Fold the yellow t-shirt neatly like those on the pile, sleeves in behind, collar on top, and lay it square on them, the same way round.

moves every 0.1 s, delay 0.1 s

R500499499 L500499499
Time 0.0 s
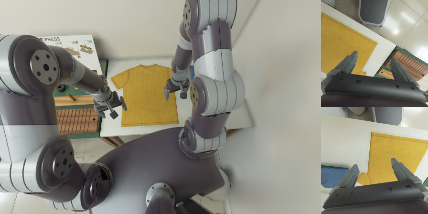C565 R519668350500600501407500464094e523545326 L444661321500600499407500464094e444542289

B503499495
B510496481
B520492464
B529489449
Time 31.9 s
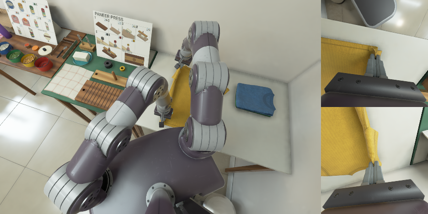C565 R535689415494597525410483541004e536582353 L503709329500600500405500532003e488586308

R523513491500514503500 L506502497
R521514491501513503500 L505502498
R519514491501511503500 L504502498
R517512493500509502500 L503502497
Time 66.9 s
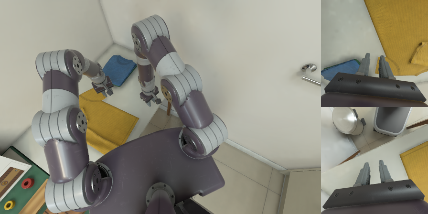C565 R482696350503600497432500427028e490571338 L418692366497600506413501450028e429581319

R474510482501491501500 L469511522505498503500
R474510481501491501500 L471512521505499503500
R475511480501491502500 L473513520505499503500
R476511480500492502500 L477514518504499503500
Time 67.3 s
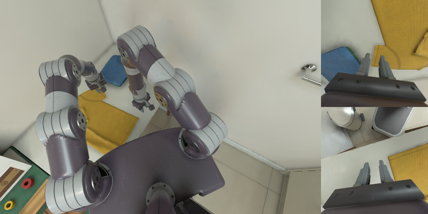C565 R471700342501600499443500418028e480575332 L406698376494599511415500448028e423592321

R478511481500492501500 L479515517504499503500
R480510483501493501500 L482513515504499503500
R482510484501494501500 L485512513504499502500
R486507487500496501500 L489509510503499502500
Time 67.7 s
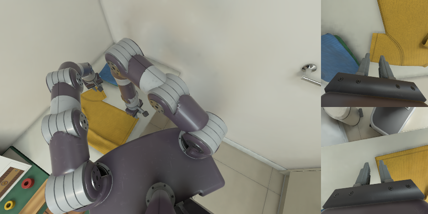C565 R462705335501600500452500412028e472580326 L398704383490598516415500447028e420603322

R490505490500497501500 L492507507
R495503494500498501500 L497503504
L500500501
hold
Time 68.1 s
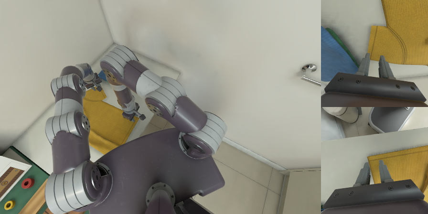C565 R459707332500600500455500411028e470582324 L395706385489598517416500446028e419608322

hold
hold
hold
R501499500 L502499499
R502499501 L503499499
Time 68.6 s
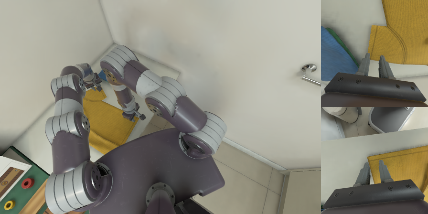C565 R459707332500600500455500411028e470582324 L395706385489598517416500446028e419608322

hold
hold
hold
R500502499 L502502499
R499505500 L502505500501501500500
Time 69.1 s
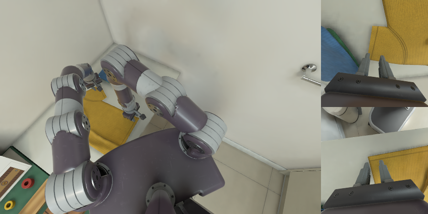C565 R459707333500600500455500411028e470582324 L396706385489598517416500446028e419609322

R499508500 L502508500
R499509500 L501509500
R499508500 L502508500500501501500
R500506500 L502506500
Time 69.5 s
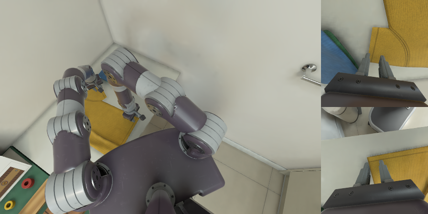C565 R458711333500600500455500411028e469586325 L396711385489598518415500448028e420613322

R500503500
L501500499
hold
hold
hold
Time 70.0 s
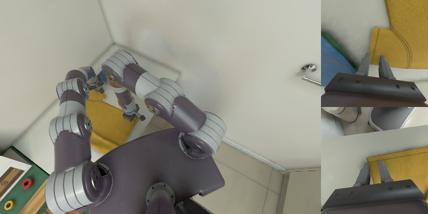C565 R458712333500600500455500411028e469587325 L396712386489598518415500448028e420614322

R501500499 L501500499
R501501499 L500501499
R501502499 L500501499
R501502500 L501501500
R501502500 L501501500
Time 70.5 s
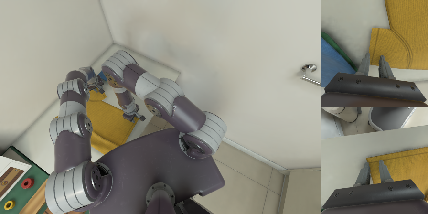C565 R458713333500600500455500411028e469588325 L396713386489598518415500448028e420616321

R501502499 L501502499
R501502499 L500502499
L500502499
R500501500 L501501500
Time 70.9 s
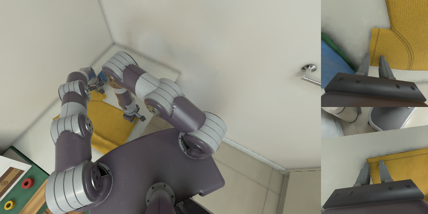C565 R458714333500600500455500411028e469589325 L396714386489598518415500448028e420618321

R500502500 L501501500
R501502499 L501502500
R501502499 L500502499
L500501499
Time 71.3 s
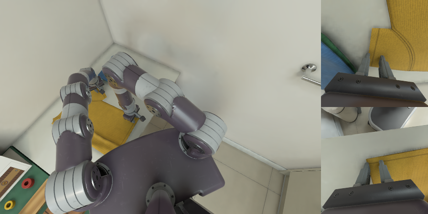C565 R458715333500600500455500411028e469589326 L396715386489598518415500448028e420620321

L501502499
L501502499
hold
hold
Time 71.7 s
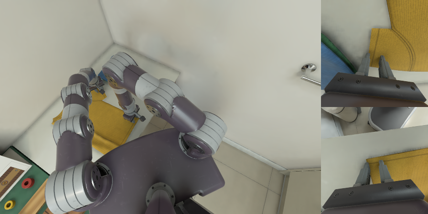C565 R457715334500600500455500411028e468589326 L395715387489598518415500448028e420621321

R501502499500500499494 L500502499500500500494
R500502498 L499502498
R500502498500500500496 L499502497500500500496
R500501497 L499502497
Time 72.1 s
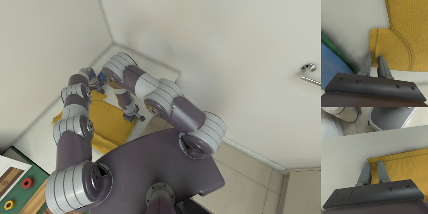C565 R457715333500600500455500411019e468589325 L395715387489598518415500448018e419621321

R500502497501500500495 L499502497500501500495
R500502497 L498502496
R500501497500500500496 L498502496500500500496
R500502497
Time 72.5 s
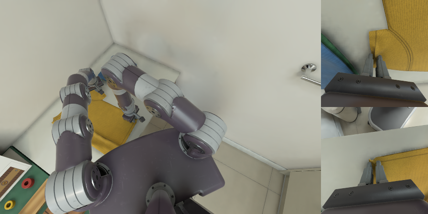C565 R457715333500600500454500411009e468589325 L394715386490598519414501448009e418620321

R500502497500500500497 L499502497500500501497
R500501497 L498502496
R500502497 L498503496
R499502497 L498503496499500500500
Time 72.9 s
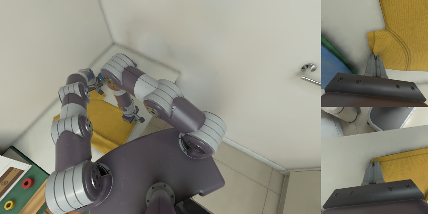C565 R457715332500600500454500411004e467589324 L394715386489598519414500448005e418619321

hold
R500501498 L499502497
hold
R501502499
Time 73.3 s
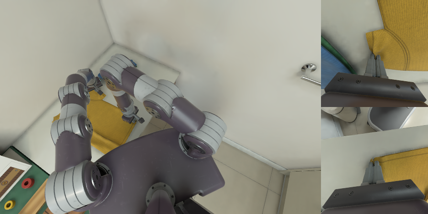C565 R456715331500600500454500411004e467589324 L393715385489598518414500448005e418619321

hold
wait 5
R500501498 L500500497500499500500
R500500498 L499498495
R500498498 L498494494500498500500
